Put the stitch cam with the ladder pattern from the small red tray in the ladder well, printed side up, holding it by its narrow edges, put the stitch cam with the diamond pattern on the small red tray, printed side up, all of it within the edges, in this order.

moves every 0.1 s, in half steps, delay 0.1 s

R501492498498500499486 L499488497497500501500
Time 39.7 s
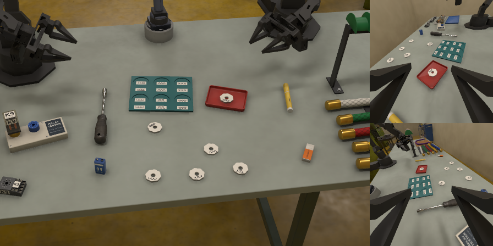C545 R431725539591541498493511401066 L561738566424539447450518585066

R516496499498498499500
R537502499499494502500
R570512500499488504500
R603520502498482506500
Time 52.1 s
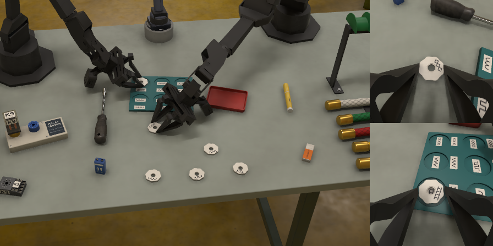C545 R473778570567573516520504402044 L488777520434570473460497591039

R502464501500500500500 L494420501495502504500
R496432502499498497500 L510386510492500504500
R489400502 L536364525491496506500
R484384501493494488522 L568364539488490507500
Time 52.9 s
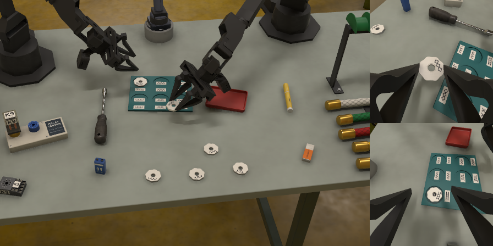C545 R468759571567572518520506402066 L506764532436570468453498588039

R507454493 L621466561493478503500
R507464493496498492500 L617474563493478503500
L616480565495478504500
L611488561496478502500
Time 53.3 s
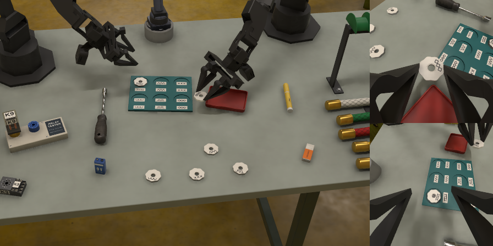C545 R468756571567572518521505402066 L526764543441571461445499583039

L599496553496478502500
L578502541496482502500
L553502529496486502500
L532500517
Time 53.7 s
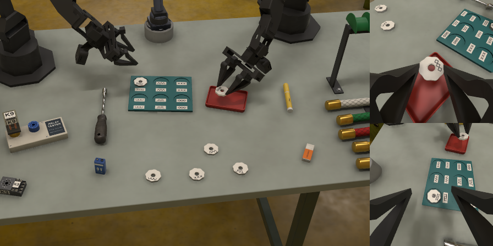C545 R468756571567572518521505402066 L540768552445571457438500578039

L518498505498492503500
L510494500
hold
hold
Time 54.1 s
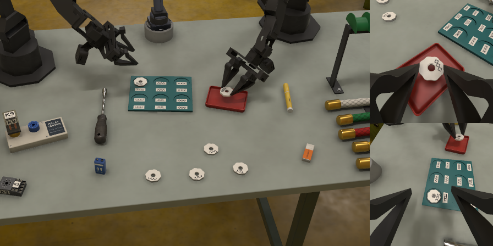C545 R468756571567572518521505402066 L542770553446571456436499577039

hold
L506508495500498500500
L509528494
L512540493
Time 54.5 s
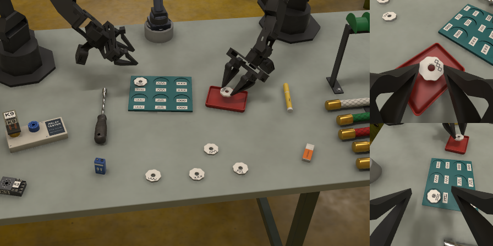C545 R468756571567572518521505402066 L542773553446571456436499577039

L509536494
L507524493502494501500
L505512493
L503504495
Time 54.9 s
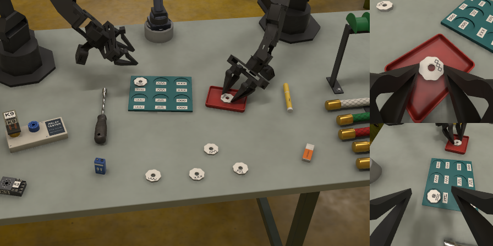C545 R468756571567572518521505402066 L543777552446572456435499576039

hold
hold
L502502497500498500510
L502502497500498500506
